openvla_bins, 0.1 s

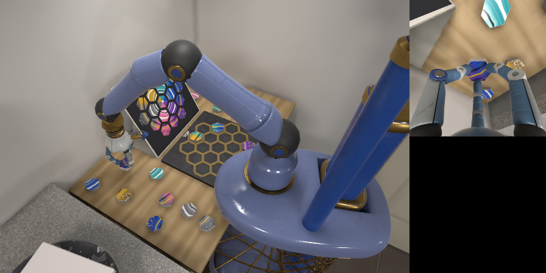R -293 88 1025, 0 68 73, -31 70 -64, 34, tips 0 -23 146, 23 13 147, -23 13 147. Base. Camera 892, -1 -67 -74

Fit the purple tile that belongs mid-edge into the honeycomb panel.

148 126 129 129 153 156 34 128 128 128 128 128 128 128 128 128 128 128 128
